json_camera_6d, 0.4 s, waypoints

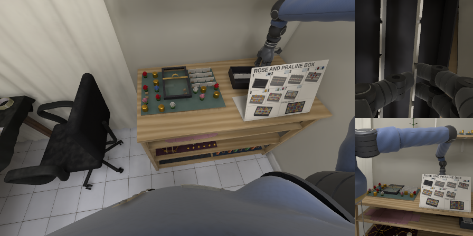R 531 -297 942, 5 62 79, 3 79 -62, 0, tips 0 -9 176, 15 10 178, -15 10 177. Base. Head -6 57. Camera 717, 0 -55 -84
{"arm": {"position": [0.531, -0.297, 0.942], "rotation": [0.998, -0.054, -0.027, 0.026, 0.786, -0.618], "gripper": 0.000, "thumb": [0.000, -0.009, 0.176], "index": [0.015, 0.010, 0.178], "middle": [-0.015, 0.010, 0.177]}, "base": [0.000, 0.000, 0.000], "head": [-0.103, 0.988]}

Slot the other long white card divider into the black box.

{"arm": {"position": [0.532, -0.289, 0.953], "rotation": [0.999, -0.045, -0.021, 0.023, 0.788, -0.616], "gripper": 0.000, "thumb": [0.000, 0.017, 0.161], "index": [0.015, -0.010, 0.168], "middle": [-0.015, -0.010, 0.168]}, "base": [0.000, 0.000, 0.000], "head": [-0.101, 0.988]}
